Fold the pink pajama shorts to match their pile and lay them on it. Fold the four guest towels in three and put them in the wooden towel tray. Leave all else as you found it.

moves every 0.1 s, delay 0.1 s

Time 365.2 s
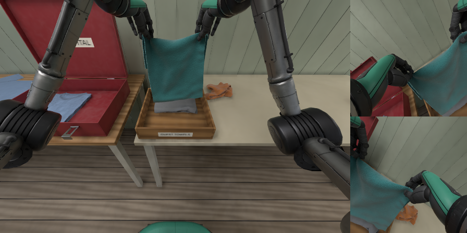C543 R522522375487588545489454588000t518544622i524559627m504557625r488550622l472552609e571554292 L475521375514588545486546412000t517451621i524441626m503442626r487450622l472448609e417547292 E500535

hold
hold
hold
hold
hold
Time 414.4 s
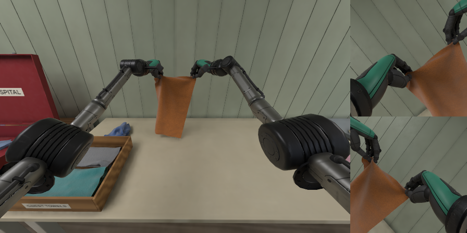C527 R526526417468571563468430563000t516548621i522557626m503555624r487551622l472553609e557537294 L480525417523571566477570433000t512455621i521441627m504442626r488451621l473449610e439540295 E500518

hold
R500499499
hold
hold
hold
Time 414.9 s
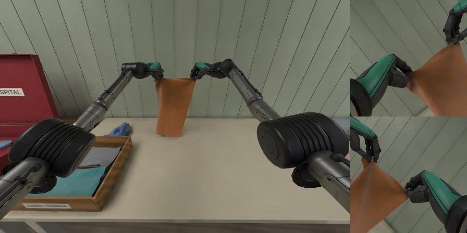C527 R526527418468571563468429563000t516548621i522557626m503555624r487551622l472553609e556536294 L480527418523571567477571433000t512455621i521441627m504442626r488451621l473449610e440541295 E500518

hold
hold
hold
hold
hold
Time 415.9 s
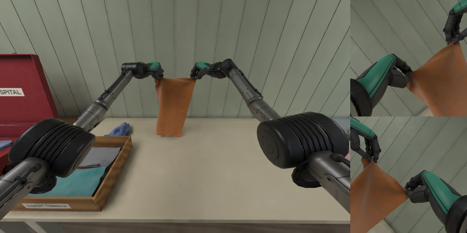C527 R526527418468571563468429563000t516548621i522557626m503555624r487551622l472553609e556536294 L480527418523571567477571433000t512455621i521441627m504442626r488451621l473449610e440541295 E500518

hold
hold
hold
hold
hold
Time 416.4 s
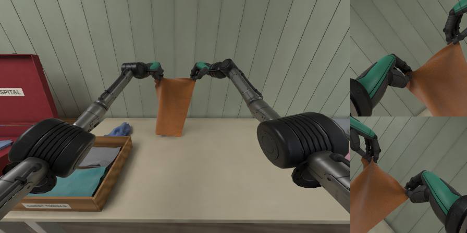C527 R526527418468571563468429563000t516548621i522557626m503555624r487551622l472553609e556536294 L480527418523571567477571433000t512455621i521441627m504442626r488451621l473449610e440541295 E500518

hold
hold
hold
R500505495 L500506494
R500512489499500500500 L500513488499500500500
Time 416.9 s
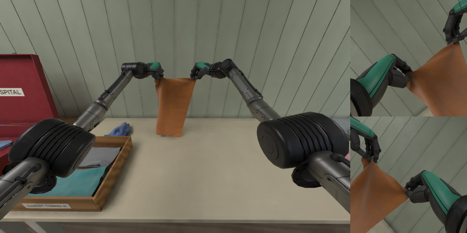C527 R526527418468571563468429563000t516548621i522557626m503555624r487551622l472553609e556536294 L480527418523571567477571433000t512455621i521441627m504442626r488451621l473449610e440541295 E500518

R500521482498500499500 L499520482498500501500
R500524478498499499500 L499523478498500501500
R500527475497499499500 L499526475497500501500e477531491
R500526474497500499500 L500526475497500501500
R500526474497500499500 L500526474497500501500
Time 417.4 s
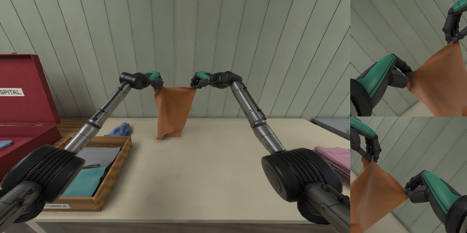C527 R526539407469574560466432566000t516548621i522557626m503555624r487551622l472553609e564557291 L480539408522574564476568430000t512455621i521441627m504442626r488451621l473449610e430556293 E500518

R500527474497499499500 L500527474497500501500
R500527475497499498500 L499526475496500501500
R501526475497500498500 L499526475496500501500
R500525474497500499500 L500526474496500501500
R500525473496500499500 L500525473497501501500
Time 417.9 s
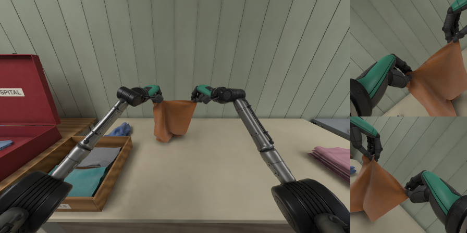C527 R525553394471577557465436568000t516548621i522557626m503555624r487551622l472553609e571574284 L479553394520577560476563427000t512455621i521441627m504442626r488451621l473449610e422570286 E500518

R501525473496500498500 L500524473497501501500
R501524474496500498500 L500524473496500502500
R500524474497500498500 L500524473496500502500
R500525473497499499500 L500525473496500501500
R500525473496499499500 L500525473496500501500e486512484
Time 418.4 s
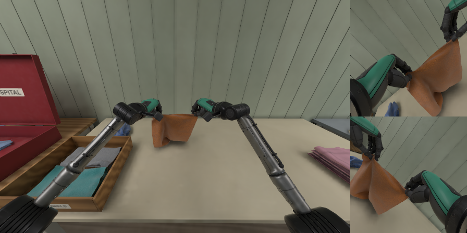C527 R525566379473581553463441572000t516548621i522557626m503555624r487551622l472553609e577586274 L479567380518581556474559423000t512455621i521441627m504442626r488451621l473449610e415580278 E500518

R500524473496500498500 L500524474496500501500t507470483
R500525473497500498500 L500524474496500501500
R500525473497500498500 L500525473497501501500
R500525474497500499500 L500525473497501501500
R500525474497500499500 L500525473497500501500
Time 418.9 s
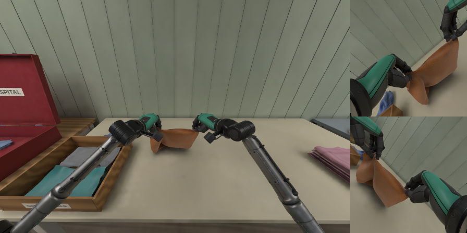C527 R525579365476584548461446575000t516548621i522557626m503555624r487551622l472553609e581594262 L479580365518584551473554420000t512455621i521441627m504442626r488451621l473449610e409587268 E500518

R500525474497500498500 L500525474497500501500
R500525473497500498500 L500525474497500502500
R500525473497500499500 L500525474497500501500
R499525474497500499500 L500526474497500501500
R500526474497500498500 L500526474497500501500
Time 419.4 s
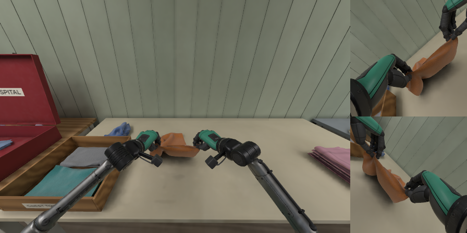C527 R525593350477587544461450577000t516548621i522557626m503555624r487551622l472553609e585601249 L479593351516587547472550418000t512455621i521441627m504442626r488451621l473449610e404592257 E500518

R500525475497499498500 L500525475497500501500
R500520480 L500520479497500501500
R500513485498500499500 L500514484
R500507487 L500507487
R500503486 L500503486498500501500e494497494
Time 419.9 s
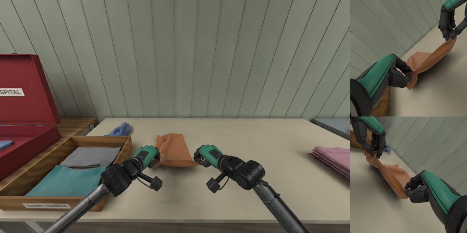C527 R525603340479589541459454579000t516548621i522557626m503555624r487551622l472553609e588603237 L479603340515589544472546416000t512455622i521441627m504442626r488451621l473449610e401596247 E500518

R499502481498500499500 L500502482e493497494
R500503478497500499500 L500503479498500501500
R500505479497500499500 L500505479497500501500
R500506482498500499500 L500505482497500501500
R500508485498500499500 L500508484497500501500
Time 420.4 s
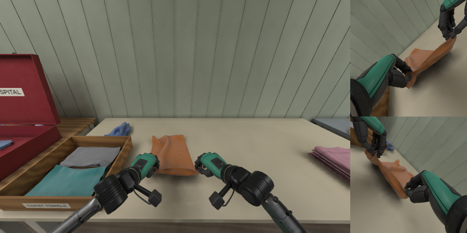C527 R524605330480590538459457580000t516548621i522557626m503555624r487551622l472553609e590604230 L479605330513590540471543414000t512455622i521441627m504442626r488451621l473449610e398595243 E500518

R500509488498500499500 L500509487
R500509490498500498500 L500509490498500501500
R500510492497500498500 L500510493497500501500
R500511496497500499500 L500511496497500501500
R500512499497500499500 L500512499497500501500
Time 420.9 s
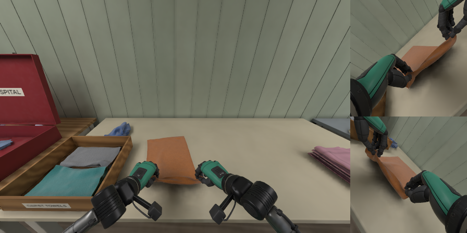C527 R524610324482592534458461582000t516548621i522557626m503555624r487551622l472553609e591604224 L478610324512592537471538412000t512455622i521441627m504442626r488451621l473449610e396595239 E500518

R499513501497500498500 L500513501497500501500
R500514504497500498500 L500514504496501501500
R500513508497500498500 L500513508496500501500
R500511511497500499500 L500510511497500501500
R500508510498500499500 L500508510
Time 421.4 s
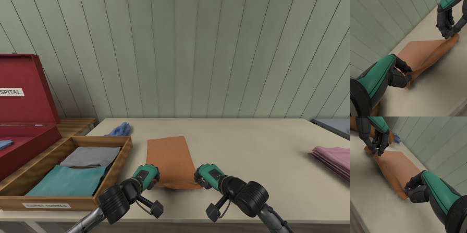C527 R524617326485594529457467584000t516548621i522557626m503555624r487551622l472553609e590604226 L479617326510595531470533410000t512456622i521442627m504442626r488451621l473449610e398596240 E500518

R500505508 L500505508499500500500
L500502504
hold
R500499500
hold
R500500500
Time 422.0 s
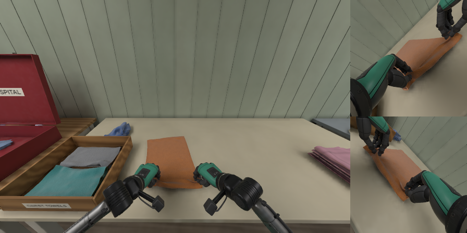C527 R524619329486595528456468584000t516548621i522557626m503555624r487551622l472553609e589604229 L479619329510595530470531410000t512456622i521442627m504442626r488451621l473449610e399597242 E500518

R500500497499500500500 L500500496499500501500
R500500494499500499500 L500500492
R500500490498500499500 L500500487498500501500
R500500487498500499500 L499500485
R500500486497500499500 L499500483498500501500
R500500486497500498500 L500501483497500501500
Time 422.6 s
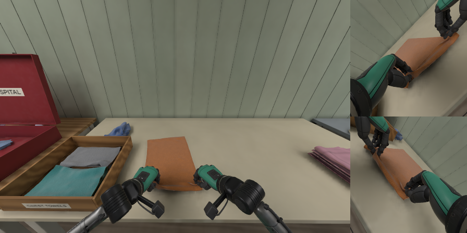C527 R524619325486596526456471585000t517549621i522557626m503554624r487551622l472553609e589604227 L478619324509596528469529409000t512456622i521442627m504442626r488451621l473449610e398597240 E500518

R500501487 L500500483497500501500
R500500487498500499500 L500500484497501501500
R500500489498500499500 L500500487m501513494e494496497
R500500492498500499500 L500500490
L500500495499500500500
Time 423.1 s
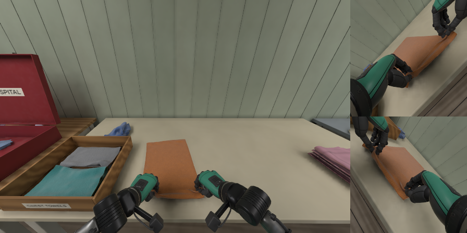C527 R524619318489597522456475586000t517549621i522557626m503555624r487551622l472553609e591604223 L478619316508597524468525409000t512456622i521442627m503442626r488451621l473449610e396596237 E500518

hold
hold
hold
Rm501493496 Lt507470483
Rt502515491i498487494m501499498r500506500l499505501 Lt506481491i499517493m501506497r499494501l498494501
Rt499490501i499504499m501511501r500515501l499512501 Lt503506500i500497498m501493499r499485501l498484501
